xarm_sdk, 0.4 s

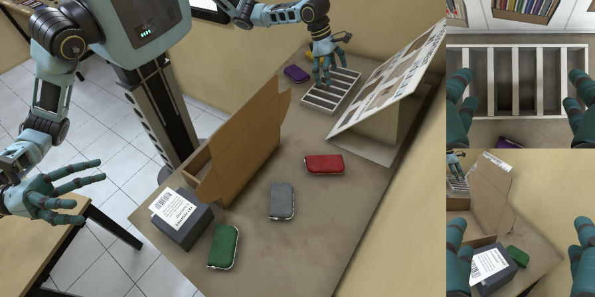R 365 -430 279, 66 74 -13, 73 -58 36, 112, tips 19 -66 131, 19 66 131, -19 66 131, -19 -66 131. L 513 366 86, 42 -2 -91, -1 -100 2, 103, tips 19 60 131, 19 -59 131, -19 -59 131, -19 59 131. Base. Camera 770 -396 659, -49 39 -78, 75 64 -16
right.set_servo_cartesian([364.6, -430.1, 278.7, 109.2, -67.4, 120.7])
right.set_gripper_position(850)
right.move_thumb(18.6, -65.9, 131.2)
right.move_index(18.6, 65.7, 131.2)
right.move_middle(-18.6, 65.7, 131.2)
right.move_ring(-18.6, -65.7, 131.2)
left.set_servo_cartesian([512.6, 366.2, 85.9, 179.0, -24.9, 0.1])
left.set_gripper_position(780)
left.move_thumb(18.6, 59.5, 131.0)
left.move_index(18.6, -59.2, 131.2)
left.move_middle(-18.6, -59.2, 131.2)
left.move_ring(-18.6, 59.4, 130.9)
base.move(0.0, 0.0, 0.0)

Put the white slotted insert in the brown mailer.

right.set_servo_cartesian([364.3, -430.2, 278.8, 109.1, -67.4, 120.8])
left.set_servo_cartesian([513.2, 370.2, 82.9, 180.1, -24.0, 1.4])
left.set_gripper_position(778)
left.move_thumb(18.6, 59.1, 131.2)
left.move_index(18.6, -59.5, 131.6)
left.move_middle(-18.6, -59.5, 131.6)
left.move_ring(-18.6, 59.5, 131.6)
base.move(-0.2, 0.0, 0.0)
